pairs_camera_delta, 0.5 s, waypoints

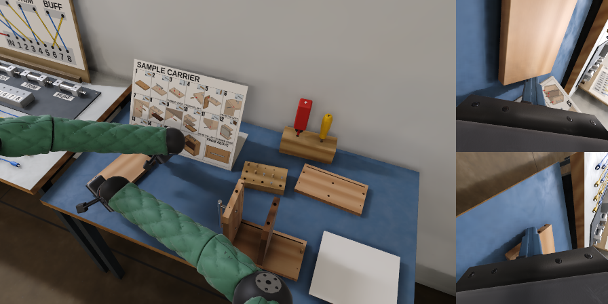R -429 141 1080, -58 14 80, -57 -77 -27, 0. L -299 -2 1199, -59 14 80, -57 -77 -28, 0. Base. Camera 931, 0 -65 -76

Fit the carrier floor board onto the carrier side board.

R: position x=+4 y=-6 z=+5 rotation rx=+0.2 ry=+0.0 rz=+0.1 grip=+1 | L: position x=-6 y=+5 z=-4 grip=+1 | base forward=+0 left=+0 turn_left=+0.0
